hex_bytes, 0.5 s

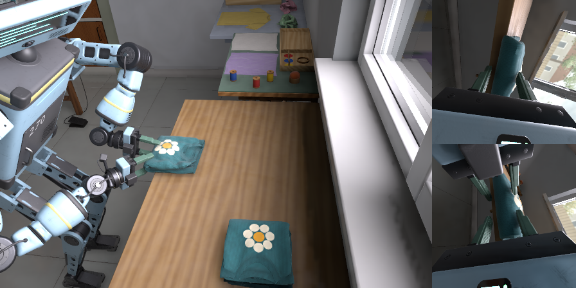R -286 781 880, 72 17 68, 26 -96 -4, 52. L -271 780 951, 96 26 -15, 25 -97 -3, 53. Base. Camera 798, -4 63 78, 100 6 0

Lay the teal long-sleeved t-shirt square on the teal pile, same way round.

7D87F6819800800800AF27FC7FB82B800800800AFA800800800
